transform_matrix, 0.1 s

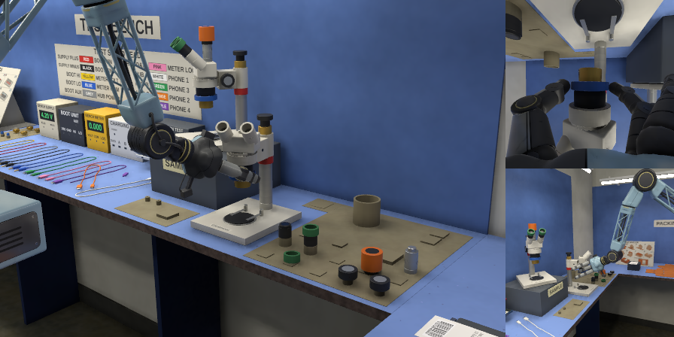R 843 21 152, 85 -24 -46, 29 96 3, 71, tips 0 -48 176, 30 124 157, 0 46 178, -30 122 160. Base. Camera -322 -855 599, 78 56 -29, 58 -82 -2
matrix: -0.436 0.285 0.853 0.843 0.160 0.958 -0.238 0.021 -0.885 0.033 -0.464 0.152; gripper: 0.071; thumb: 0.000 -0.048 0.176; index: 0.030 0.124 0.157; middle: 0.000 0.046 0.178; ring: -0.030 0.122 0.160
base: 0.000 0.000 0.000

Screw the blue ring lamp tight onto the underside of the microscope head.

matrix: -0.396 0.467 0.790 0.843 0.242 0.884 -0.401 0.022 -0.886 0.033 -0.463 0.151; gripper: 0.070; index: 0.030 0.125 0.157; ring: -0.030 0.125 0.156
